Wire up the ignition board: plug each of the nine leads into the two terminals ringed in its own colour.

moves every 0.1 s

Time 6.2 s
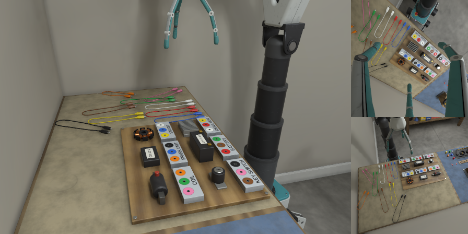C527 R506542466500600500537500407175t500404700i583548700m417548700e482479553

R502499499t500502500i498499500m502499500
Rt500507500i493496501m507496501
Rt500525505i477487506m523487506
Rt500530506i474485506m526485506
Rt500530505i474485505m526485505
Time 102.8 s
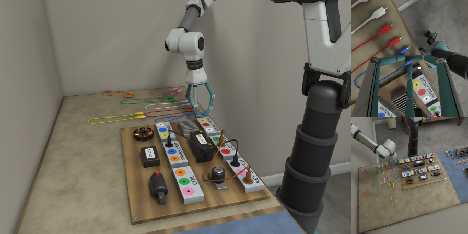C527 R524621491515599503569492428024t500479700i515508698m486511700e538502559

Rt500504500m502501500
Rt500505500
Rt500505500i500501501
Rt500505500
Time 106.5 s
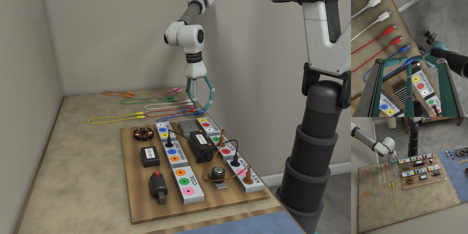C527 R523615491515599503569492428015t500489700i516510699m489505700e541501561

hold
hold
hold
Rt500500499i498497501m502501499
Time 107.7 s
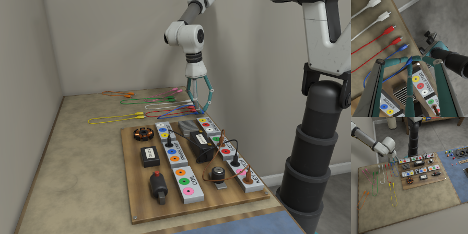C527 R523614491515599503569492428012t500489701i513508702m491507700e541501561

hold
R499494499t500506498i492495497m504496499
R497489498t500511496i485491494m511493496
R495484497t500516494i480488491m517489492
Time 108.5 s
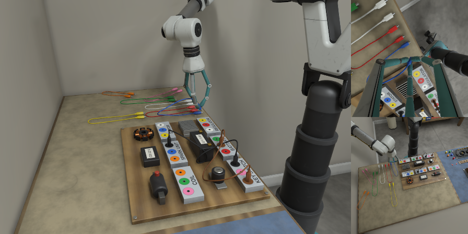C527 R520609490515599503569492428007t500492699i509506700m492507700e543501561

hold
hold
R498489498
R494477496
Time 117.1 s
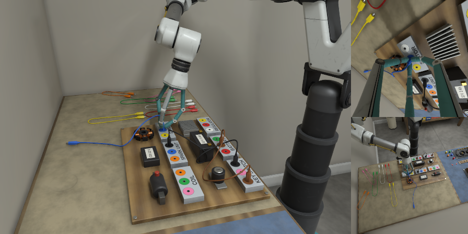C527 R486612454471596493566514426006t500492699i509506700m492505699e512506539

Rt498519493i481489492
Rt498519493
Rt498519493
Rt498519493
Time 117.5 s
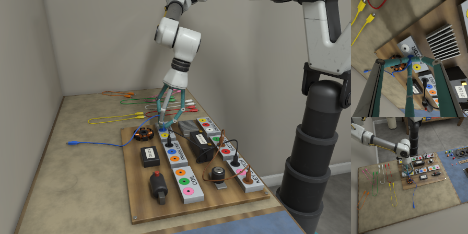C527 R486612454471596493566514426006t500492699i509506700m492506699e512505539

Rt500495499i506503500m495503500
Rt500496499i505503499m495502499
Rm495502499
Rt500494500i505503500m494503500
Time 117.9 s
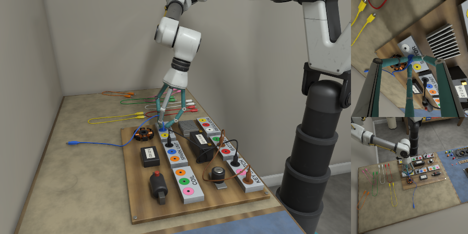C527 R486611454471595493566514426016t500488698i514509699m487508698e512505539

Rt500492501i503501500m493504501
Rt500491501i501500500
Rt500495501
Rm499500501
Rt500499501
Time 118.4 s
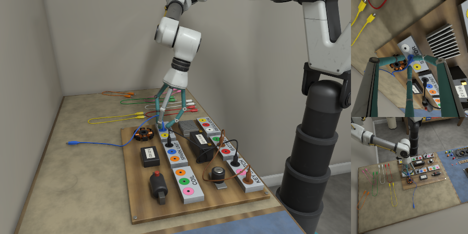C527 R486611454471595493566514426029t500478700i515509699m481511700e512505539

hold
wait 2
R501488499500500499500
R500476499501499497500
R498460499502495493500
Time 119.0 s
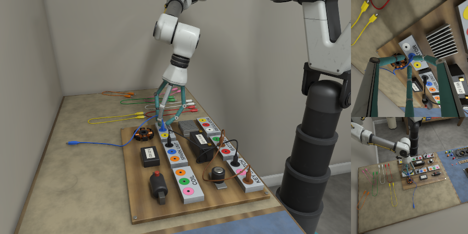C527 R486607454473596493567514427029t500478700i515509699m481511700e513505540

R495450499504490488500
R489448498505482485500
R482451496506474484500e493489494
R475460494507469485500e484490483
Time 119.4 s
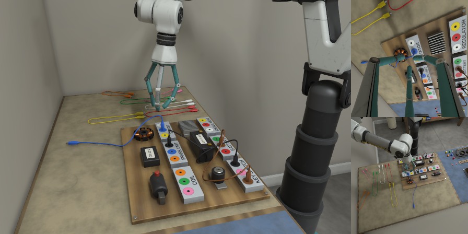C527 R483592453490599495582506443029t500478700i515509699m481511700e513501541

R470468492508465486500
R467477491509464488500
R465484491509463490500
R465490491509462493500
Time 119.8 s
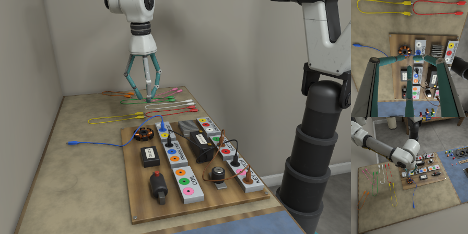C527 R472585451504600504598497480029t500478700i515509699m481511700e505499531

R465494492509461495500
R465497492507460497500
R466498493505459499500
R466499493502458500500
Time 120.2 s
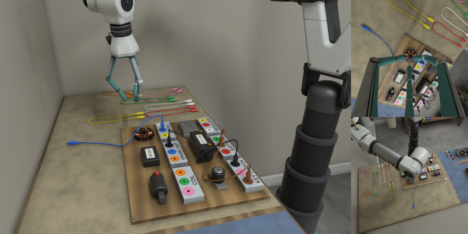C527 R460584450504599514597493525029t500478700i515509699m481511700e497498519

R467499494501457500500e491496484
R467499494500457500500
R466498494500457501500
R466498494500457501500
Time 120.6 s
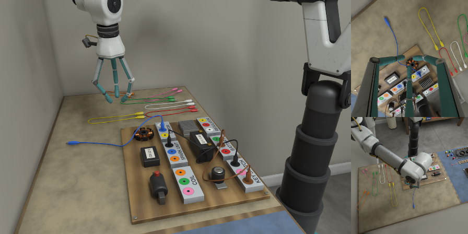C527 R448584448497599514574492567029t500478700i515509699m481511700e494497514

R467498494500457501500
R467499495500457501500
R466500495500457501500
R465501495500457501500
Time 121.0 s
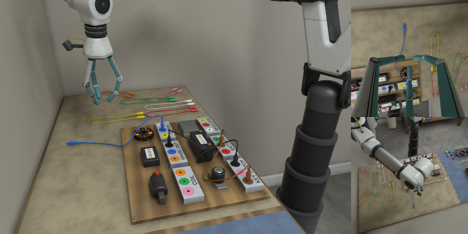C527 R436584446491599512534492594029t500478700i515509699m481511700e493497511

R464504494500457501500
R464508494500457501500
R464514495500457500500
R465523495499456500500e495512485
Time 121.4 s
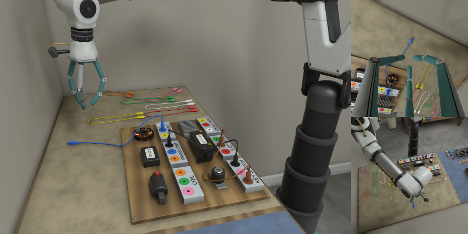C527 R424588444487599506486492599029t500478700i515509699m481511700e491499507

R467531496499457501500
R472539497500460501500
R478542498500465501500
R484542498500475501500
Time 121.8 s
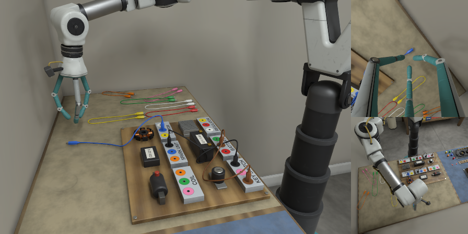C527 R414601442486599500446493584029t500478700i515509699m481511700e490505501

R489537498500485501500
R493529498
R496521499
R498512499
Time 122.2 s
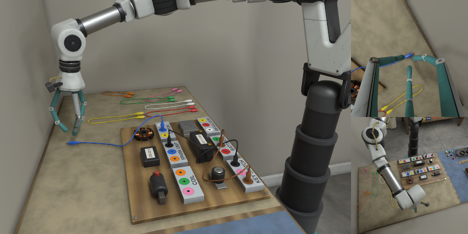C527 R411610442486599498438493578029t500478700i515509699m481511700e489511496

hold
hold
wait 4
R502497500
hold
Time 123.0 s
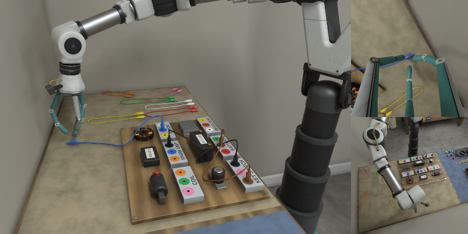C527 R411612442486599498438492578029t500478700i515509699m481511700e489512496

hold
hold
R503508499499501500500
R503517499499502501500
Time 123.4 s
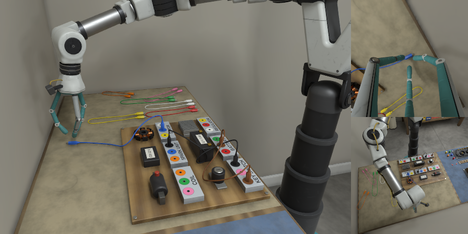C527 R411613442485599498439493579029t500478700i515509699m481511700e489512496

R504522499
R503521499
R502514499
R502509499
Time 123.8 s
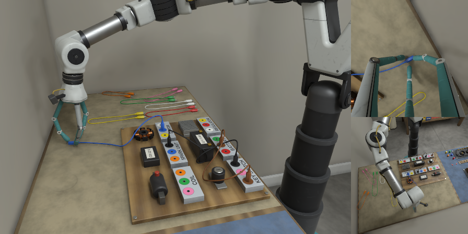C527 R411620442485599498440493580029t500478700i515509699m481511700e489516494

R500504499500500500500
R500503499
R499504500i501500501
R498504500
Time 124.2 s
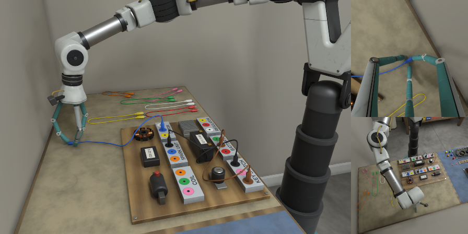C527 R410620441485599498440493579028t500478700i515508699m481511700e489517493

hold
hold
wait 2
Rt500503501m503498501
Ri500500501
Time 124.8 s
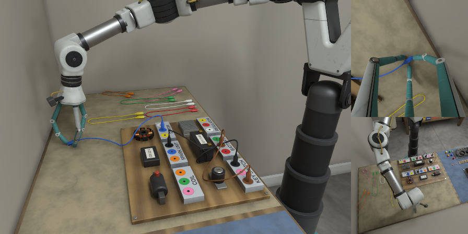C527 R410621441485599498440493580028t500478700i516508699m481511700e489517492

Rt500504501m504498501
Rt500506500m505497500
Rt500506499m505497499
Rt500507498i500499500m505497499
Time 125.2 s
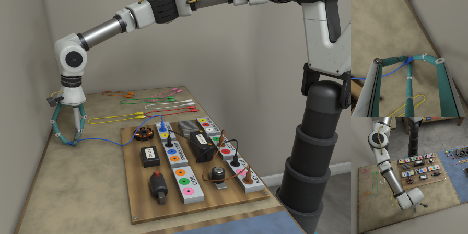C527 R410621441485599498440493580020t500485701i517509700m487507700e489517492

Rt500508498m506497499
Rm503498500
Rt500505499i500500501m504498499
Rm504496498
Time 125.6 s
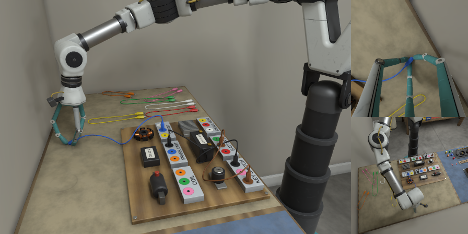C527 R410621441485599498440493580016t500490699i518509701m490507700e489517492

Ri500500501m504495498
Rt500502500m504494498
Rt500501500m503493498
Rt500500499
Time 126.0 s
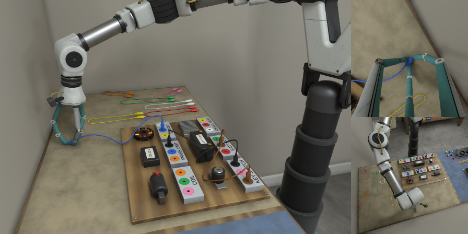C527 R410621441485599498440493580016t500489700i518509702m490505700e489517492

R502497500
R502491500
R503484500
R504479500t500503500m501503500
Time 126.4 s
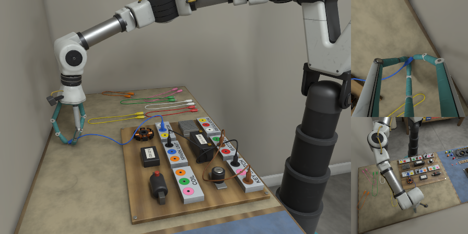C527 R410620442485599498440493579016t500487699i518509702m490504699e489516493

R505478500m501505500
R505484500t500503501m502505500
hold
Rm501498499
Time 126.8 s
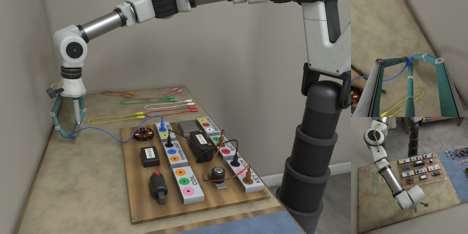C527 R411615442485599498440493580017t500490700i519509702m491509700e489514495

Rt500501499m501494499
Rt500498499m501493499
Rt500497499i501500500m502492499
Rt500498499i492497498m502494500
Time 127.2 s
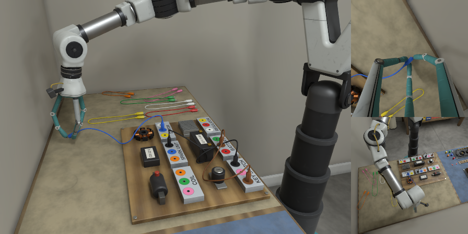C527 R411614442485599498440493580017t500487700i519509702m490504699e489514495

Rt500501499m501496500
Rt500505498m501500500
Rt500506499i493496498m502503500
Rm502506499
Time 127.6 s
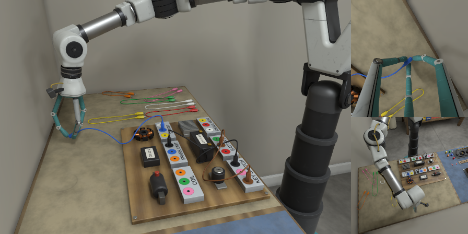C527 R411614442485599498440493580013t500487699i514509701m490504700e489514495

Rt500503500i493495497m501506499
hold
Rt500500501i498497499m499497500
Rt500501500i499497500m500496500
